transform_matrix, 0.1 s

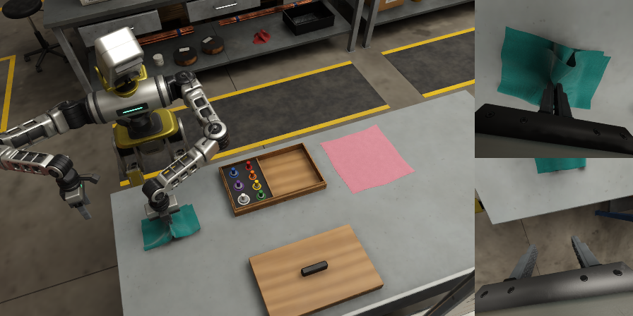R 396 -241 160, 17 1 -99, 98 4 17, 63. L 479 13 52, 0 0 -100, -4 100 0, 4. Base. Camera 1214 143 1238, -61 13 -78, 30 95 -8
right matrix: -0.043 0.985 0.168 0.396 0.999 0.042 0.010 -0.241 0.003 0.169 -0.986 0.160; gripper: 0.063
left matrix: -0.999 -0.043 -0.002 0.479 -0.043 0.999 0.004 0.013 0.001 0.004 -1.000 0.052; gripper: 0.004
base: 0.000 0.000 0.000

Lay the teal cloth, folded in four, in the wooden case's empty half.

right matrix: -0.044 0.985 0.168 0.396 0.999 0.042 0.010 -0.241 0.003 0.169 -0.986 0.160
left matrix: -0.999 -0.042 -0.003 0.479 -0.042 0.999 0.005 0.013 0.003 0.005 -1.000 0.072; gripper: 0.000
